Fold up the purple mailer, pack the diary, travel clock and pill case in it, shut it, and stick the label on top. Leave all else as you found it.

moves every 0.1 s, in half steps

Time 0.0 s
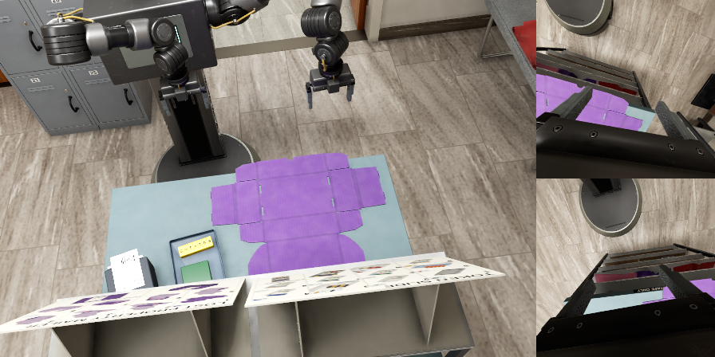C556 R413783506500600500598500518110e362690481 L523782504500600500598500518110e531690562

hold
B500500502
B500500508
B500500516
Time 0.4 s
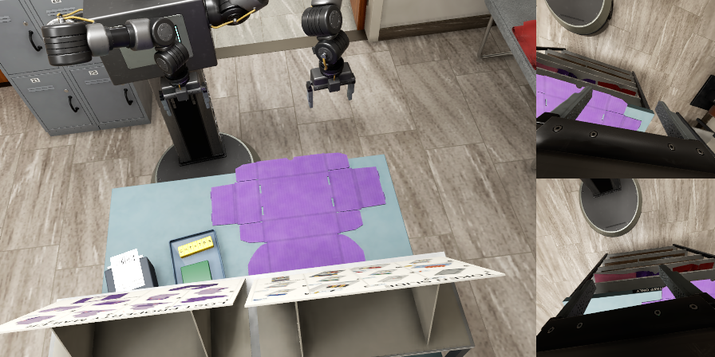C556 R414783507500600500598500519110e362690480 L524782506500600500598500519110e531690563

B500500525
L501500503 B500500532
B500500539
L501500503 B500500546
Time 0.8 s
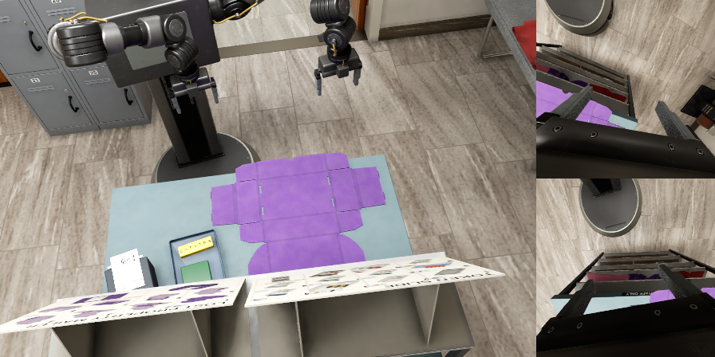C556 R422783510500600500596500529110e372690479 L531782521500600500596500529110e532690577

B500500553
R501500503 B500500559
B500500564
L501500503 B500500568
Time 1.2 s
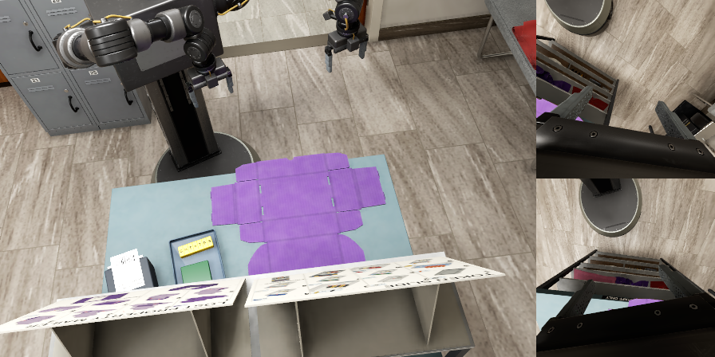C556 R434784519500600500589500546110e390690478 L540782549500600500589500546110e531690603

B500500572
B500500576
B500500579
B500500581
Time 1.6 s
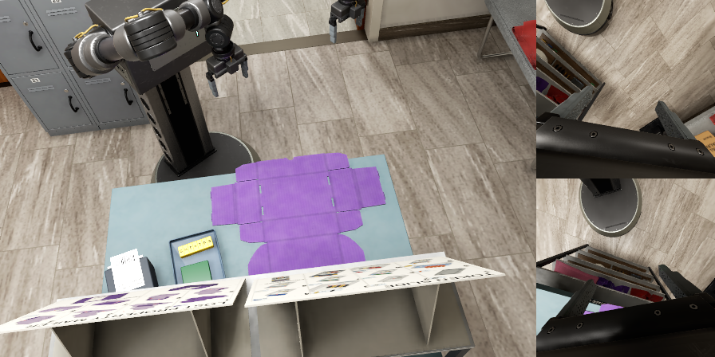C556 R447784532500600500575500566110e413690482 L543782587500600500575500566110e521690636

B500500581
L497498501 B500500582
B500500583
B500500582
